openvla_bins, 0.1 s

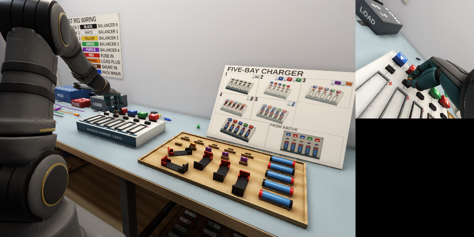R -262 -34 818, 3 89 46, 48 -41 77, 0, tips 14 32 104, 19 44 106, 3 45 105. Base. Camera 1130, 3 -95 -32

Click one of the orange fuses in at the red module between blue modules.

128 128 128 128 128 128 0 128 128 128 128 128 128 128 128 128 128 128 128
